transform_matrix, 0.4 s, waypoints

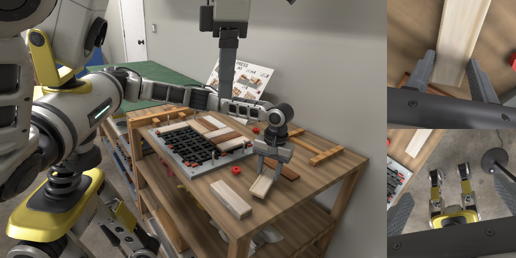R 394 -86 1258, 0 0 -100, 0 -100 0, 110. L 570 137 894, 1 0 -100, -87 49 -1, 45. Base. Camera 378 -479 1364, -8 88 -46, 99 10 2
right matrix: 1.000 -0.001 0.001 0.394 -0.001 -1.000 0.000 -0.086 0.001 0.000 -1.000 1.258; gripper: 0.110
left matrix: -0.487 -0.873 0.009 0.570 -0.873 0.487 0.003 0.137 -0.007 -0.006 -1.000 0.894; gripper: 0.045
base: 0.000 0.000 0.000

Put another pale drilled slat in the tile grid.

right matrix: 1.000 -0.001 0.001 0.395 -0.001 -1.000 0.000 -0.087 0.001 0.000 -1.000 1.258
left matrix: -0.487 -0.873 0.007 0.525 -0.873 0.487 0.001 0.174 -0.004 -0.006 -1.000 0.964; gripper: 0.036
